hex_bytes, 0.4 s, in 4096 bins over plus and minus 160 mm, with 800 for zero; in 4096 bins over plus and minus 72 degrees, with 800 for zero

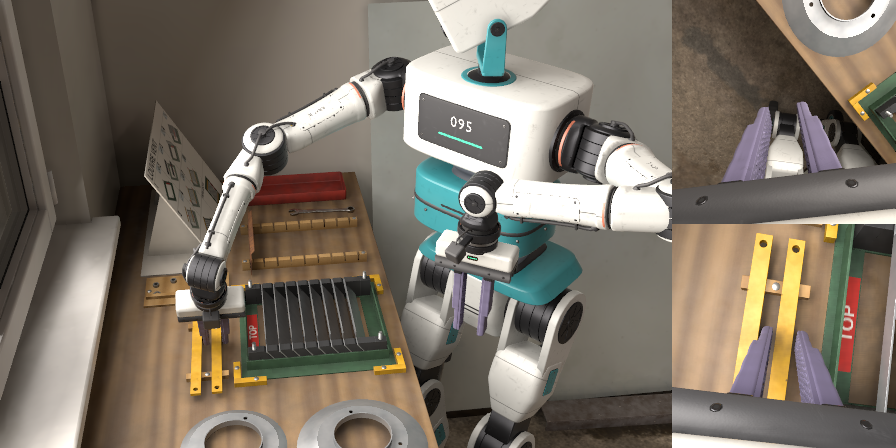R -256 1108 1377, -6 91 42, 99 0 13, 27. L 226 917 1172, 0 100 1, -90 0 43, 31. Base. Camera 1135, 0 52 85, 100 1 0

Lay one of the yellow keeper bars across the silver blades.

8108007DD800800800FFF800800800800800800C2A800800800
